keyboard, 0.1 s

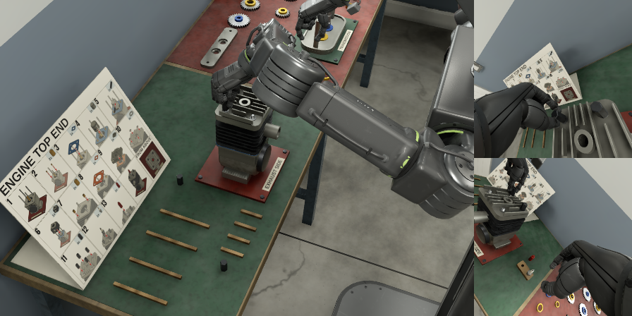R 186 882 1243, 0 100 0, -99 0 13, 15, tips 13 20 104, 13 59 105, 5 36 62, -8 34 55, -18 33 50. L -21 912 1033, -3 100 -1, 100 3 6, 0, tips 6 -31 105, 20 -48 107, 6 -38 58, -8 -35 52, -18 -34 47. Base. Camera 1954, 0 73 68, 100 -1 0

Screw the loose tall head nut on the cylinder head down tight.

R> x1 L> thumb -2 1 0 index 2 -2 0
